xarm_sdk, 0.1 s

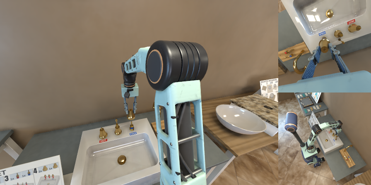R 519 19 324, 0 1 -100, 11 99 1, 35. Base. Camera 7 110 763, 83 -24 -51, -28 -96 0
arm.set_servo_cartesian([518.9, 19.4, 324.3, 179.6, 0.0, 173.8])
arm.set_gripper_position(214)
base.move(0.0, 0.0, 0.0)

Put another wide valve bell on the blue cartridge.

arm.set_servo_cartesian([518.7, 18.8, 322.3, 179.6, 0.0, 173.8])
arm.set_gripper_position(2)
